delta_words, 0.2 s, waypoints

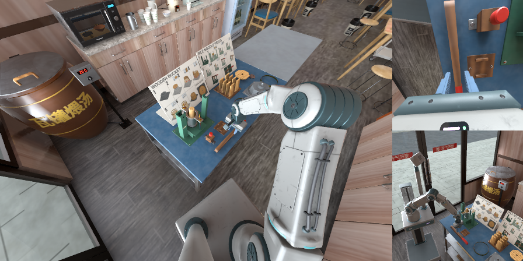R 227 694 425, 6 100 6, -72 0 69, 33. Base. Head 56 59. Camera 1532, 0 85 52, 100 0 0

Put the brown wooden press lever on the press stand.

R right 3 down 20 B500500500
